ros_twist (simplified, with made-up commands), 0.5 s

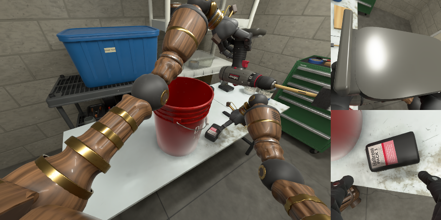R 752 -176 856, 8 39 -92, 79 -59 -18, 104, tips 0 -62 145, 23 102 129, 0 59 147, -23 102 129. L 731 -126 1290, 18 -79 -58, -74 -50 45, 29, tips 0 22 143, 23 -6 140, 0 -24 146, -23 -32 146. Head 15 38. Camera 136 22 1411, 76 21 -62, 26 -97 0

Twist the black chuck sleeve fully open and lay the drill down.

right_twist: {linear: {x: -0.044, y: -0.081, z: 0.078}, angular: {x: 0.55, y: 0.29, z: -0.34}}
right_gripper: {position: 0.075}
right_thumb: {thumb_x: 0.000, thumb_y: 0.019, thumb_z: 0.001}
right_index: {index_x: 0.000, index_y: 0.000, index_z: 0.000}
right_middle: {middle_x: 0.000, middle_y: -0.026, middle_z: 0.000}
right_ring: {ring_x: 0.000, ring_y: 0.000, ring_z: 0.000}
left_twist: {linear: {x: -0.002, y: 0.004, z: -0.014}, angular: {x: -0.08, y: 0.00, z: -0.14}}
left_gripper: {position: 0.013}
left_thumb: {thumb_x: 0.000, thumb_y: 0.000, thumb_z: 0.000}
left_index: {index_x: 0.000, index_y: 0.000, index_z: 0.000}
left_middle: {middle_x: 0.000, middle_y: 0.000, middle_z: 0.000}
left_ring: {ring_x: 0.000, ring_y: 0.000, ring_z: 0.000}
head: {pan: 0.00, tilt: 0.00}
